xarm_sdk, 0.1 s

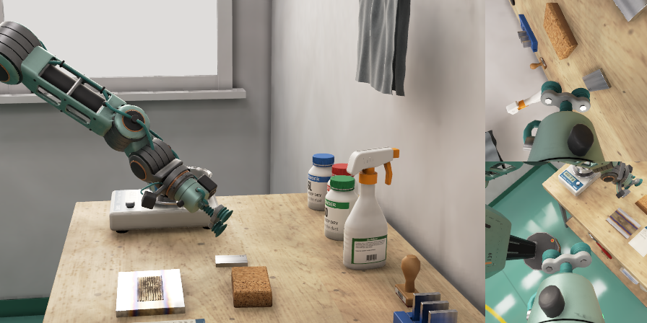R 471 -33 352, -10 56 -82, 96 26 6, 40. L 779 352 81, 83 13 -55, -56 34 -76, 40. Camera 1582 -656 521, -59 77 -24, 80 60 0
right.set_servo_cartesian([471.3, -32.9, 351.6, 176.0, -34.7, 107.6])
right.set_gripper_position(850)
left.set_servo_cartesian([778.6, 351.7, 81.1, -125.8, 20.8, -95.1])
left.set_gripper_position(850)

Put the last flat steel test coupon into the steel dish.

right.set_servo_cartesian([471.2, -33.0, 351.6, 176.0, -34.7, 107.6])
left.set_servo_cartesian([782.3, 351.0, 75.9, -129.4, 20.6, -96.9])
